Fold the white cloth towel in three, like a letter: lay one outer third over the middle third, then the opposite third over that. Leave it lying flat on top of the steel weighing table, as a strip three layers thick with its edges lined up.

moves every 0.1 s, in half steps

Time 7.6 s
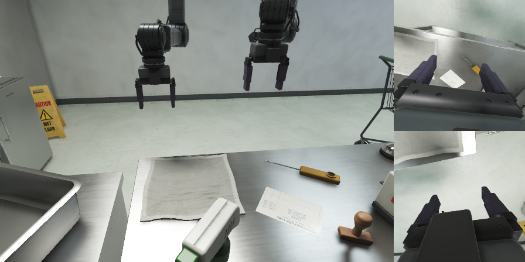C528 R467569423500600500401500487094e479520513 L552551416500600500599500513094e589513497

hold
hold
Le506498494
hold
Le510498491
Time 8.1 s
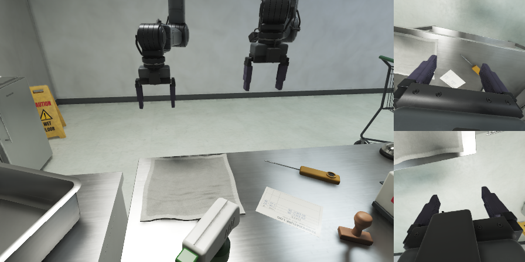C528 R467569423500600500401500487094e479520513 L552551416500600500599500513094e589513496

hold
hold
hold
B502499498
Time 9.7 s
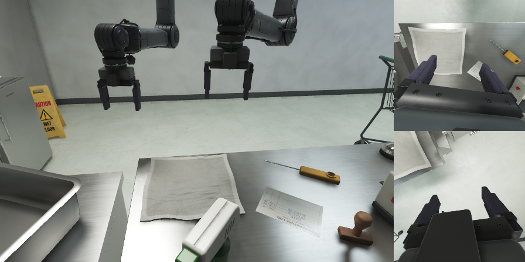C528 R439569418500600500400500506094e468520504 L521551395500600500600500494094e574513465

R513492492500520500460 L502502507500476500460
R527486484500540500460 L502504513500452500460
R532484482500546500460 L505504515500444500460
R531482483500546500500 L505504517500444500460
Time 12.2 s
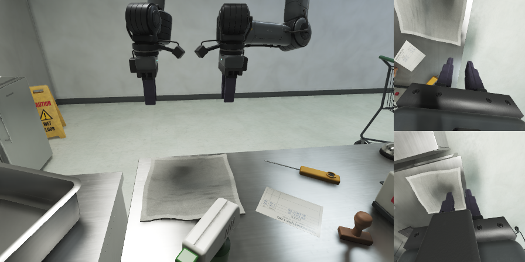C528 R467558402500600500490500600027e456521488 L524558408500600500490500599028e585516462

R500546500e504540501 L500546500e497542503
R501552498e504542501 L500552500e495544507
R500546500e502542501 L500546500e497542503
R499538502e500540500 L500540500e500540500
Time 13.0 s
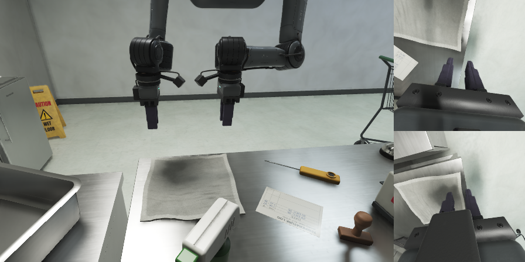C528 R467578402500600500490500600027e457539488 L524578408500600500490500599028e585535463

R500540500e500540500 L500540500e500540500
R500538500e500540500 L500538500e501540498
R500540500e500540500 L499542502e500540500
R500540500e500540500 L500542500e500540500
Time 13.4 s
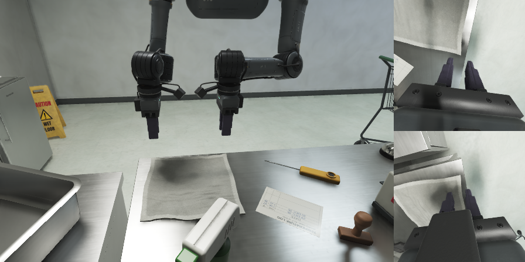C528 R467587402500600500490500600027e457548488 L524587408500600500490500599028e585544463

R500538500e500540500 L500538500e500540500
R500538500e500540500 L500536500e501540498
R500538500e500540500 L500538500e501540498
R500540500e500540500 L500540500e500540500
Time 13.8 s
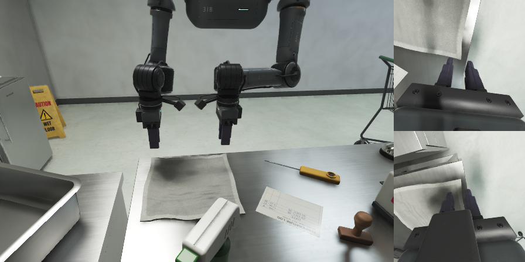C528 R467595402500600500490500600027e457557488 L524595408500600500490500599028e585552463

R500538500e499540497 L500538500e501540498
R500528500e495540496 L500528500e505538493
R500516500e495526496 L500516500e505524493
Le501508496
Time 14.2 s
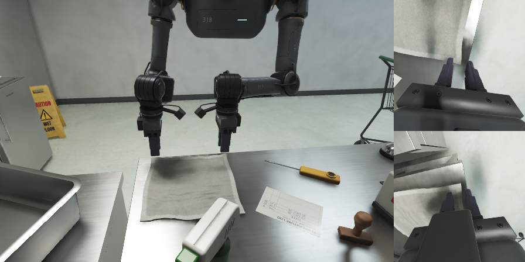C528 R467602402500600500490500600027e456565488 L524601409500600500490500599028e586560461

hold
hold
hold
hold
R500502500 L500502500
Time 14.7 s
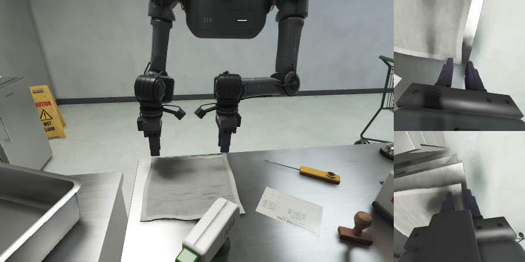C528 R467602402500600500490500600027e456565488 L524602408500600500490500599028e586560461

R500506500 L498506499
R498510499 L498510499
R496512499 L496512499501498498500
R498512499 L496512499
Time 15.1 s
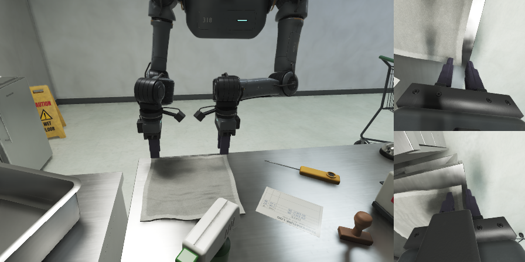C528 R466604402500600500490500600027e457565488 L523604408501600500489500599028e584560462

R498510499 L498510499500500500500
R499510502 L500512500
R499512502 L500512500
R500512500 L500512500
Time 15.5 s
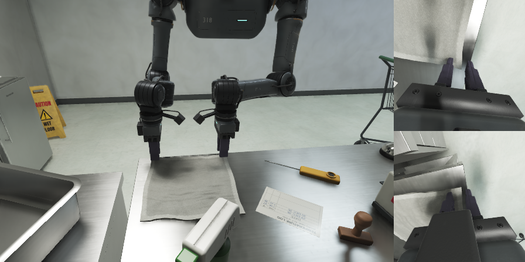C528 R466606402500600500490500600027e458566489 L523606408500600500489500599028e583561464

R500512500 L500512500
R500512500 L500510500
R500512500 L500510500
R500512500 L500512500
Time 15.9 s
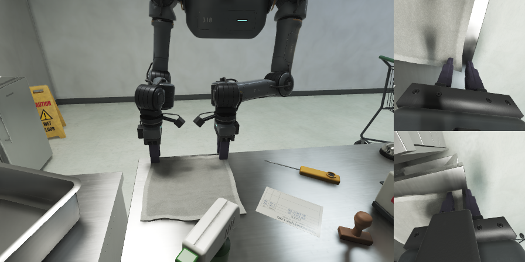C528 R466609402500600500490500600027e459566489 L523609408500600500489500599028e582561465

R500512500 L500512500
R500512500 L500512500
R500500500 L500500500
L503498503
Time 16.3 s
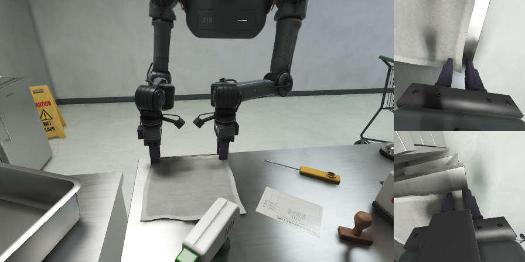C528 R466609402500600500490500600027e460566490 L523609408500600500489500599028e581561466

R501502503 L501502503
hold
hold
hold
R499504502501498498472 L501504503500500500472
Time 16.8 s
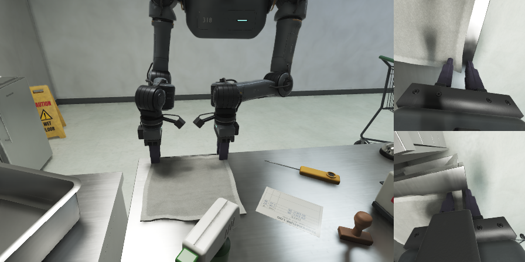C528 R466609402500600500490500600028e459566490 L523609408500600500489500599028e581561466

R499506502 L501506503
hold
hold
hold
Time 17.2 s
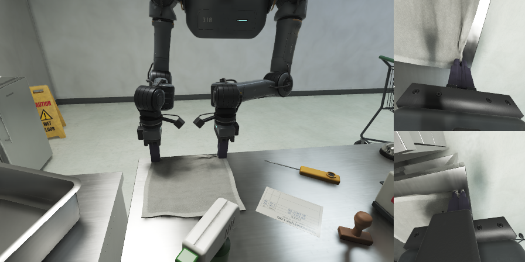C528 R466609402501600499489501599004e460566490 L523609408500600500489501599003e581561466

hold
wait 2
R501488504 L502488505
R501472504 L502472505
R500460500496500501500 L502460501496500501500
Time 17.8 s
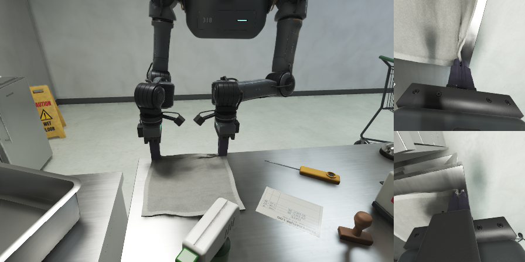C528 R466607403501600500489500599004e459566489 L523607409500600500490500599003e583561464

R500456500492500499500 L500456500492500499500
R501464504490498499500 L501462504488500498500
R501472504487498500500 L500472506488500498500
R501484503492500499500 L501486504492500499500
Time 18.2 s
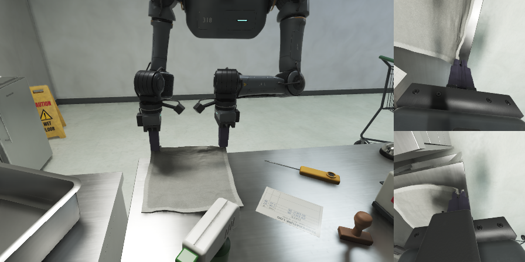C528 R467598403501600492488508599004e456566492 L523598409501600492489508599003e590559459

hold
R500500500498500499500
hold
hold
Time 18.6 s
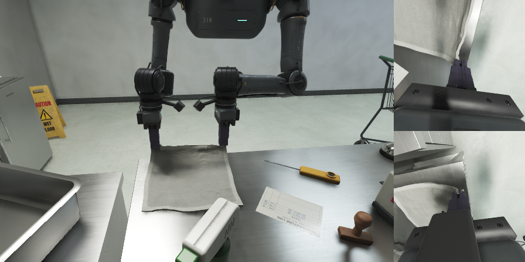C528 R467598404502600491489509599004e456566493 L523598409501600490490510599003e591559459

hold
R500492481502500501500 L500492481502500501500
R501486462506502502500 L501486460506500500500
R500488439508502501500 L502488435508502501500
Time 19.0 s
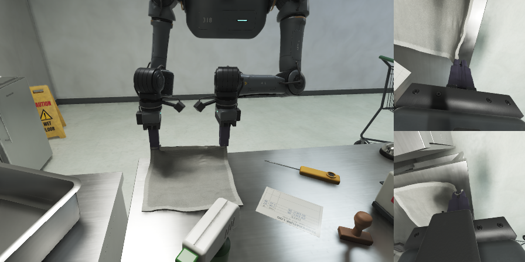C528 R467596400501600493489507599004e456565488 L524596405501600493489507599003e588558457

R500498428508502501500 L502496422508502501500
R502512429508500501500 L501512424508502501500
R502526433508500501500 L501526432506500500500
R502534446 L502534446504500501500
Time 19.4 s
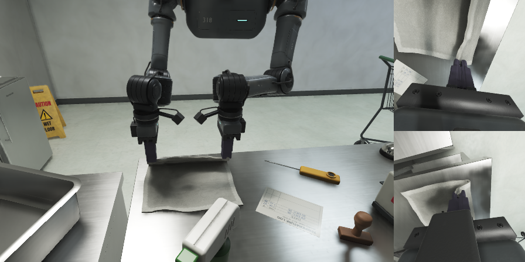C528 R467599384500600500490500599004e461560471 L524599389500600500490500600003e575555454

R503534456500500500524 L504536459500500500525
R503532473 L503532473
R502524484 L502524482
R501514492 L501514490
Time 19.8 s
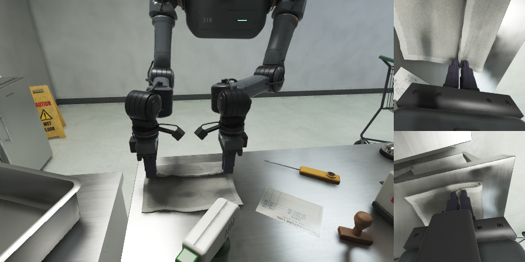C528 R467605377501600501490499599017e466558465 L524605382500600500490500600017e567553455

hold
hold
hold
hold
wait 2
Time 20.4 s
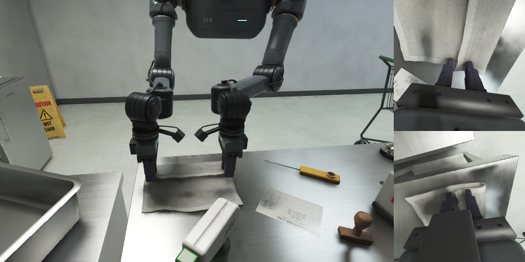C528 R468606377500600500490500599028e466558465 L524606382500600500490500600028e567553455

Le506506506
Le511510512
Le512512515
hold
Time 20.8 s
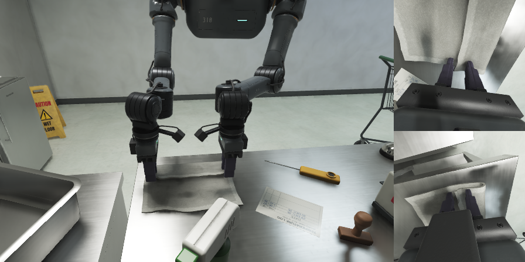C528 R468606377501600500490500599028e466558465 L524606382500600500490500600028e569555457

Le506508513
hold
Le504508512
hold
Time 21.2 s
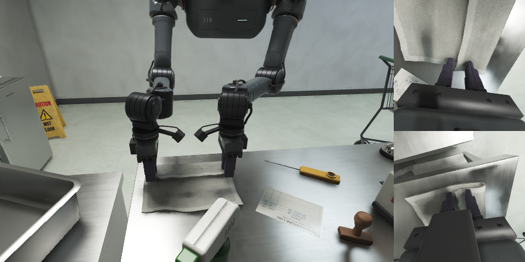C528 R467606377501600500490500599028e466558465 L524606382500600500490500600028e570556459

R500498500
R501488492 L500488494
R502478484 L502478484
R502490471 L502490471
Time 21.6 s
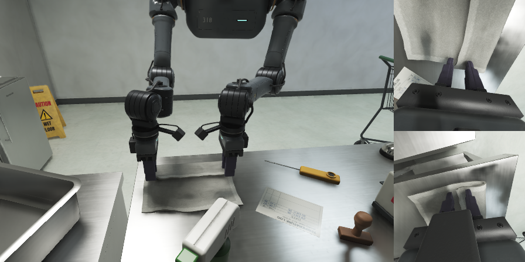C528 R468603375501600500490500599028e466557463 L525603380500600500490500600028e570555458

R502512465 L504510465
R503520473 L503520473
R503518484 L502520484
R501502485 L502502484
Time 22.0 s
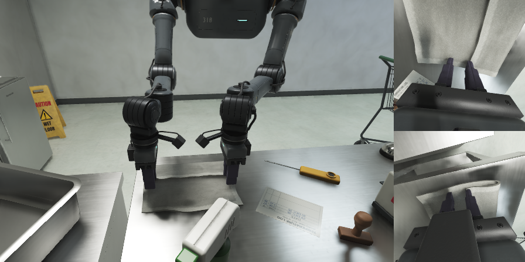C528 R468607369501600500490500600028e469554458 L525607375500600500490500600028e567553454

R502482475 L502480475
R504478453500500500500 L503478455
R506488434 L506488441e491464452
R505494432 L507496439e493458449
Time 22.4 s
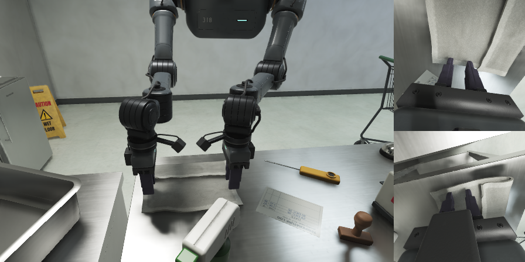C528 R469604360501600501490499600028e471546448 L526604366500600500490500600028e566547447

R505498438 L509498444e492456451
R504500453 L505500457
R502500465 L502500469
R502500482 L502500484
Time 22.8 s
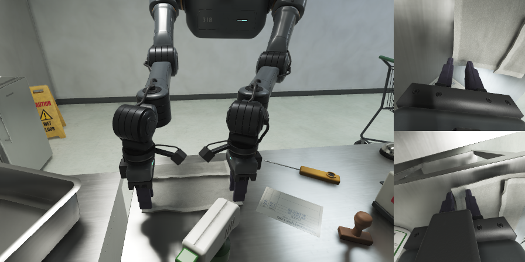C528 R470603348501600501490499600028e473534436 L527603355500600500490500600028e564538438

R500500494
hold
hold
R501516498 L503516499
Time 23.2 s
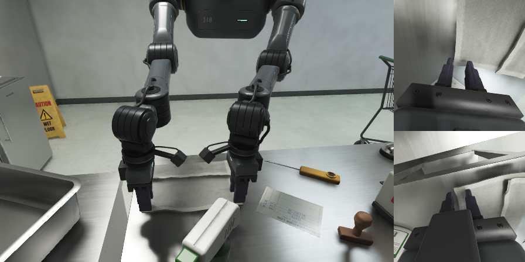C528 R470603348501600501490500600028e473532435 L527603355500600500490500600028e564537437

R501530496 L503530497
R501530498 L503530499
R499522497 L500520500
L499512502
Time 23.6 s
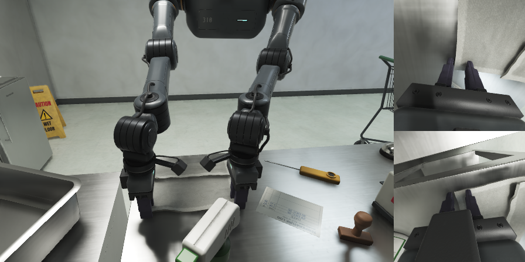C528 R470609347501600501490499600028e473528433 L528609355500600500490500600028e563536436

R500504500
R499506502500500500472 L501504503502500501490
L501504503502500501490
L501504503500500500490
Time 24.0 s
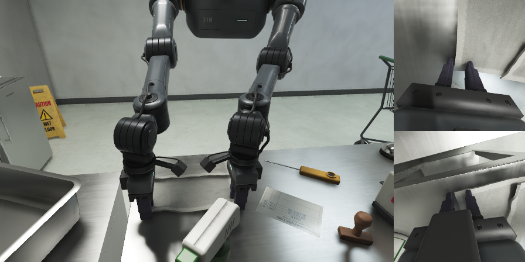C528 R470609347501600501490499599028e472527432 L528609354500600501490499600024e563535436

L501504503498500499490
L502504501500500500491
L502504501500500500493
hold
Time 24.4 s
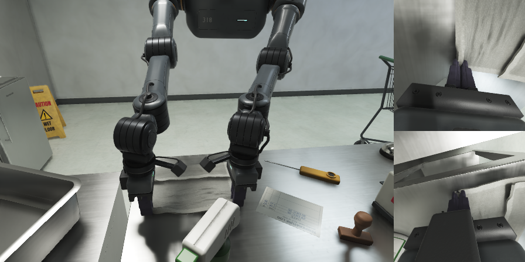C528 R470609347501600501490499599004e472527432 L528609354500600500491500600006e563535436

hold
hold
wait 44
Re492516510
Re485520512
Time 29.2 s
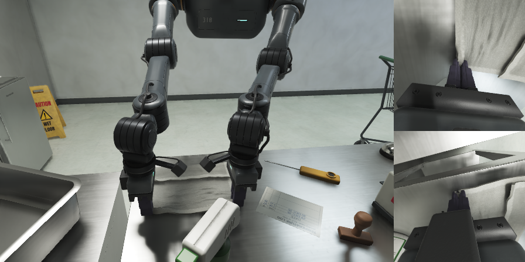C528 R470609347501600500490500600004e472529433 L528609354500600500491500600006e563536436

hold
Re485508505
R501502504 L503502503
R499486510494500500500e485544531 L501484509494500498500
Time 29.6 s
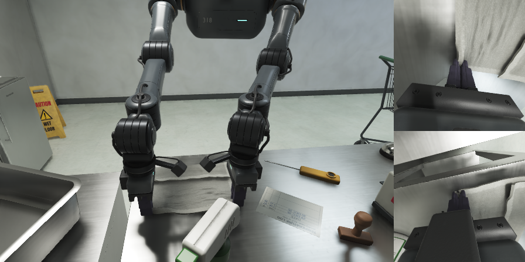C528 R470609347500600500490500600004e469531434 L528609354500600500491500600006e563536436

R500466517490500499500e490566554 L502466513490500499500
R496458528485500499500 L497458527485500499500
R496456535480500497500 L498458535480500497500
R495460545475500498500 L497460545476500496500
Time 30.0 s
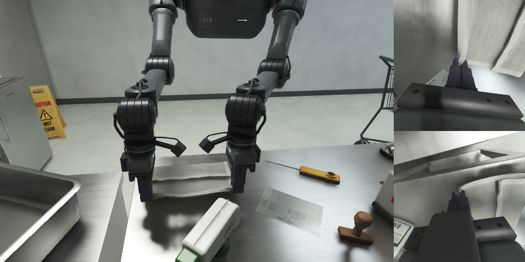C528 R470600352502599489490511599004e468547449 L527600359501599488491512599006e568548446

R494470559472500496500 L496468558472500496500
R492478571467500497500 L494478570467500497500
R491496580465500496500 L491496580465500496500
R493512580463500497500 L490514581463500496500
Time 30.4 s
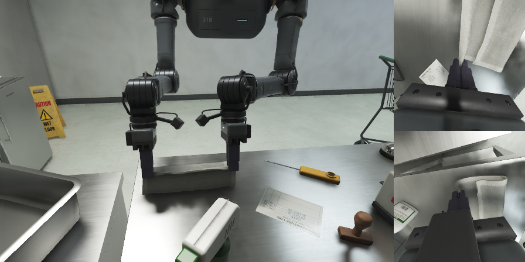C528 R468596364504595469491532594004e471562474 L526595372503595468491532594006e585558458

R492522571467500497500 L493528574467500497500
R493530561473500497514 L495534562475500498512
R495532543479500499500 L498532542482500498500
R495528526485502499500 L499530527487500500500
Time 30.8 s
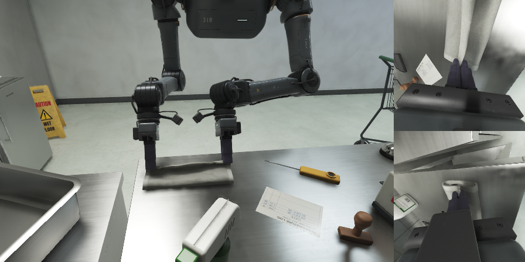C528 R467602380506585447491553584004e474567498 L525602388506584446492554584006e602556455

R497518514 L498520512
L501508504
L500500500500500500500
hold
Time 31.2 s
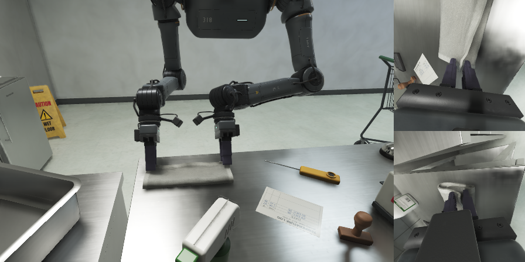C528 R467604382506583445492556583018e475567502 L525604390505583444492556582018e604555455

hold
hold
R499490504515498501500 L498488506515500501500
R496480511528498504500 L498478512531500502500
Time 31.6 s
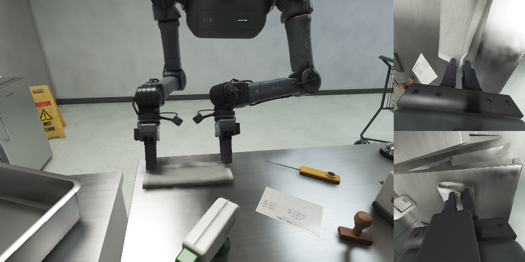C528 R467603383506587451491550586018e475567500 L524603391505587451492550586018e602557457

R493482513535500504500 L500484513537500504500
R495496515539500503500 L504498514537500503500
R497508516539500503500 L505508517537500503500
R495514513537500504500 L502514513535500504500
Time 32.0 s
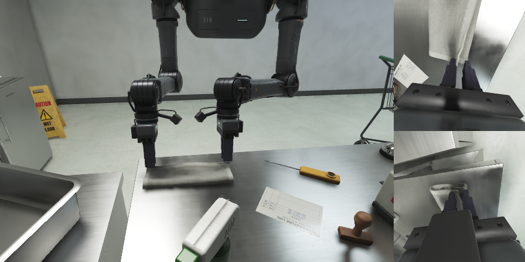C528 R465603386503597477490523597018e472566489 L525602394502597477491523597018e589563468

R497522514533500503500 L499524515531500502500
R497528514527500503500 L499528515525500502500
R499520510515500501500 L501518509515500501500
R501504504 L501504504
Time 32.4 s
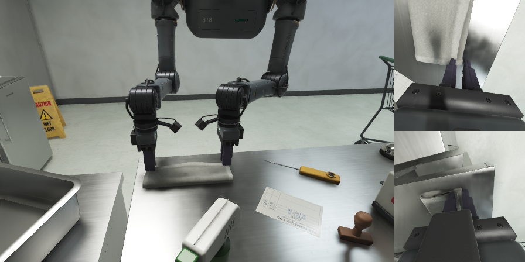C528 R465607388501600493490507599018e469564482 L525607397501600493491507599018e579563471

R501480503496500499500 L499480502496500499500
R501456504492500499540 L499456504490500499540
R500436506484500498540 L500436506482500498540e534502493
R499426508475500498540 L500426506475500498540e546500484
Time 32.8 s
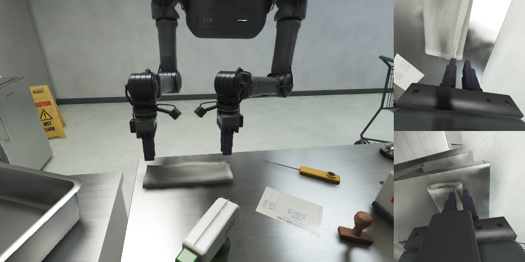C528 R465596389502599483490517598019e471565485 L525596397502598482491518598018e584563470

R499432508475500498540 L502430507477500498540
R501446504479500499540 L501446504482500498540
R499470502489500500529 L499470502488500498533
R498490499
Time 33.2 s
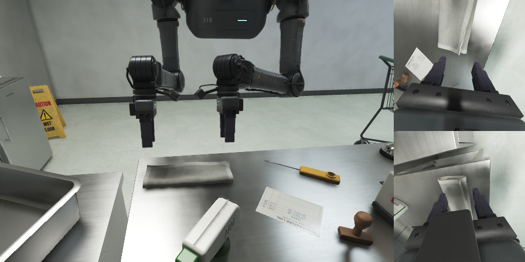C528 R465586390503596471490529595058e474566490 L525586398503596471491529595058e592562465

R498500499500500500500 L498500499
hold
L500500500
hold
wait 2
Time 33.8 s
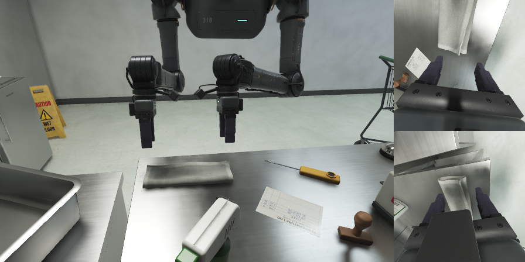C528 R465586390503596471490529595069e474566490 L525586398503596471491529595070e592562465

R505518487513500500460 L497518484512498502460
R506536477525498502460 L496536469524496504460
R501544473530496504460 L493546466530496504460
R501552479533496503500 L494552475533498503460
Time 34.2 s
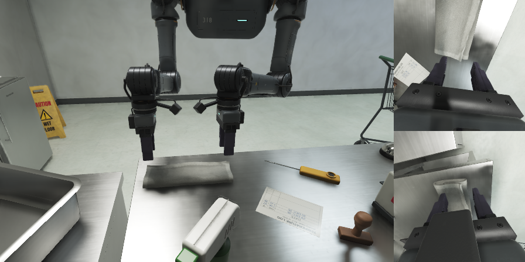C528 R465595386501599490488510599050e471564481 L524595393501599489489511599046e581562466

R504554489525498502471 L498554489527498503500
R503552497516498502500 L499552496516498502500
R501544503 L500544500
R500530500502500501500 L500530500
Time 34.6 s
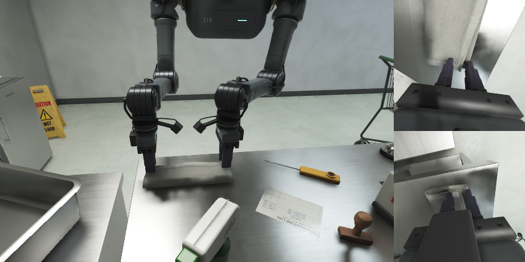C528 R466604385501600501487499599028e469562474 L523604392500600500488500599028e573560466

R500514500
L500504500500500500500
L500500500
R500500500500500500490 L500500500500500500490
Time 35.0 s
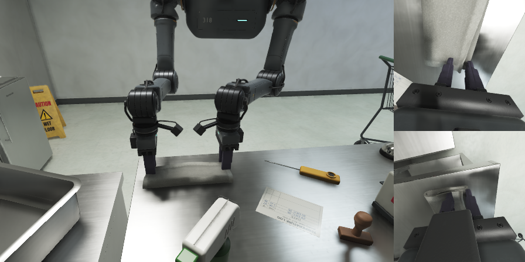C528 R466606385500600501487499599021e468562474 L523606392500600500488500599028e573560466

R500500500500500500490 L500500500500500500490
R500500500500500500491 L500500500500500500490
R500500500500500500491
R500500500500500500491 L500500500500500500491
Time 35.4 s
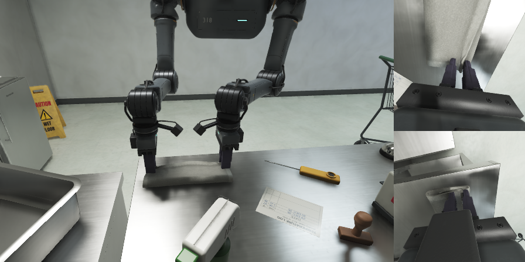C528 R466606385500600501487499599018e468562474 L523606392500600500488500599018e573560466

L500500500500500500491
L500500500500500500491
R500500500500500500495
hold
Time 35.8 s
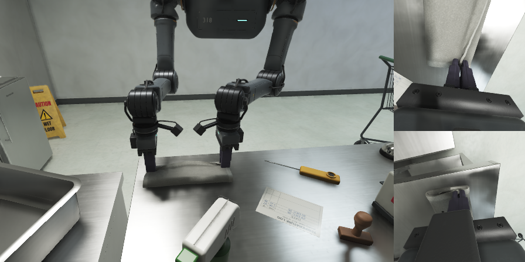C528 R466606385500600501487499599003e468562474 L523606392500600500488500599009e573560466

L500500500500500500495
hold
hold
hold
hold
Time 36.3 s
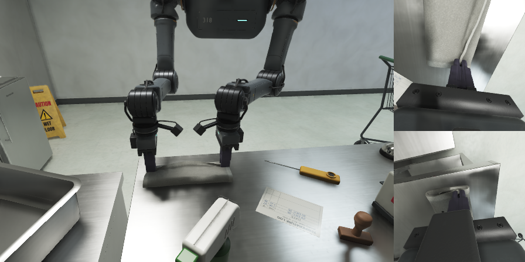C528 R466606385500600501487499599003e468562474 L523606392500600500488500599003e573560466

hold
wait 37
R499494502485500499500 L502492501485500499500
R501486504472500496500 L501484504472500496500
R502490511468500495500 L500490513468500495500
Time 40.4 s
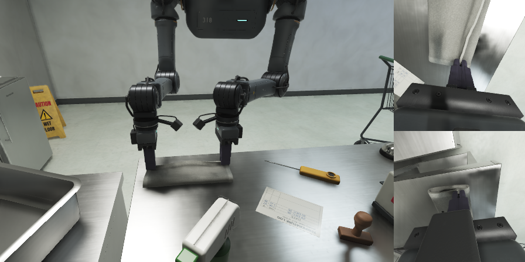C528 R466604386502599487487513598003e470564480 L523604392502599486488514598003e578562467

R499494510468500495500 L499496510467500497500
R495498507465500496500 L497496509467500497490
R497500509465500496500 L498498512467500497500
R500504513470500496500e522504565 L498506512470500496500
